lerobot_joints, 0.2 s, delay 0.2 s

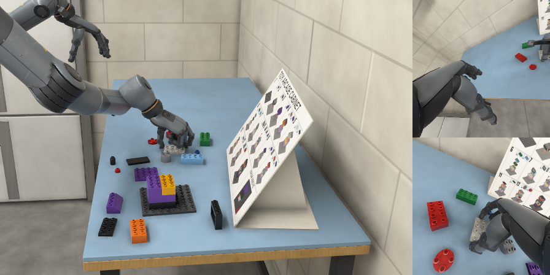R joints 33 27 -57 68 6 -63 110, 651 -175 14, 14 18 -97, 69 -73 -4, 39, tips 17 6 124, 27 79 119, 6 44 71, -13 41 62. L joints 17 23 -31 123 6 -94 41, 528 121 248, 0 0 -100, -100 0 0, 96, tips 17 13 122, 29 -106 123, 6 -107 125, -18 -107 121. Torso joints 794. Base. Camera -115 -1295 617, 57 72 -39, 79 -61 2
{"right_j1.pos": 33.4, "right_j2.pos": 26.9, "right_j3.pos": -57.5, "right_j4.pos": 67.7, "right_j5.pos": 6.2, "right_j6.pos": -62.7, "right_j7.pos": 110.2, "right_grip.pos": 41, "right_thumb_x.pos": 17.2, "right_thumb_y.pos": 5.8, "right_thumb_z.pos": 123.6, "right_index_x.pos": 26.7, "right_index_y.pos": 79.5, "right_index_z.pos": 119.2, "right_middle_x.pos": 5.6, "right_middle_y.pos": 43.9, "right_middle_z.pos": 70.6, "right_ring_x.pos": -13.3, "right_ring_y.pos": 41.0, "right_ring_z.pos": 62.0, "left_j1.pos": 16.6, "left_j2.pos": 23.0, "left_j3.pos": -30.5, "left_j4.pos": 123.0, "left_j5.pos": 5.7, "left_j6.pos": -94.5, "left_j7.pos": 41.4, "left_grip.pos": 100, "left_thumb_x.pos": 16.9, "left_thumb_y.pos": 12.6, "left_thumb_z.pos": 122.0, "left_index_x.pos": 29.1, "left_index_y.pos": -106.0, "left_index_z.pos": 123.5, "left_middle_x.pos": 5.6, "left_middle_y.pos": -106.9, "left_middle_z.pos": 124.6, "left_ring_x.pos": -18.0, "left_ring_y.pos": -107.0, "left_ring_z.pos": 121.0, "t1.pos": 794.3, "forward.pos": 0.0, "left.pos": 0.0, "turn_left.pos": 0.0}

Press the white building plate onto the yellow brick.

{"right_j1.pos": 33.2, "right_j2.pos": 26.4, "right_j3.pos": -58.0, "right_j4.pos": 66.8, "right_j5.pos": 5.4, "right_j6.pos": -62.4, "right_j7.pos": 110.7, "right_grip.pos": 37, "right_thumb_x.pos": 17.1, "right_thumb_y.pos": 9.0, "right_thumb_z.pos": 114.4, "right_index_x.pos": 26.9, "right_index_y.pos": 77.6, "right_index_z.pos": 109.2, "right_middle_x.pos": 5.6, "right_middle_y.pos": 43.9, "right_middle_z.pos": 74.6, "right_ring_x.pos": -13.3, "right_ring_y.pos": 39.9, "right_ring_z.pos": 67.0, "left_j1.pos": 16.6, "left_j2.pos": 23.0, "left_j3.pos": -30.5, "left_j4.pos": 123.0, "left_j5.pos": 5.7, "left_j6.pos": -94.5, "left_j7.pos": 41.4, "left_grip.pos": 100, "left_thumb_x.pos": 16.8, "left_thumb_y.pos": 12.6, "left_thumb_z.pos": 122.0, "left_index_x.pos": 29.1, "left_index_y.pos": -106.0, "left_index_z.pos": 123.5, "left_middle_x.pos": 5.6, "left_middle_y.pos": -106.9, "left_middle_z.pos": 124.6, "left_ring_x.pos": -18.0, "left_ring_y.pos": -107.0, "left_ring_z.pos": 121.0, "t1.pos": 794.2, "forward.pos": 0.0, "left.pos": 0.0, "turn_left.pos": 0.0}
